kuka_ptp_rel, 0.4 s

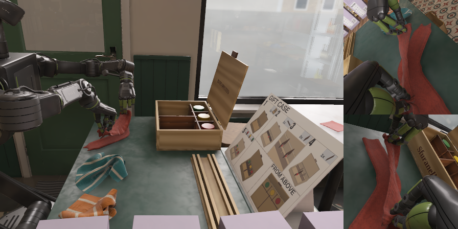R joints 99 45 -100 126 68 -55 46, 407 -63 873, -1 0 -100, 71 70 0, 0, tips 14 37 125, 24 47 125, 5 50 126, -10 43 56, -22 42 51. L joints 74 46 -67 97 103 -73 -40, 467 129 875, 0 0 -100, -6 100 0, 0, tips 14 -37 125, 22 -49 125, 7 -50 126, -10 -43 56, -22 -42 51. Torso joints 311. Base. Camera 591 -1037 1347, 9 92 -38, 100 -8 4

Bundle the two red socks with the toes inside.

R: PTP_REL {A1 -1.89, A2 -0.10, A3 -2.51, A4 3.21, A5 -6.36, A6 0.45, A7 5.13}
L: PTP_REL {A1 -3.20, A2 2.38, A3 -0.57, A4 4.07, A5 -1.68, A6 2.85, A7 0.47}
L: GRIP(0.5)
SET_torso({t1 -2.4})
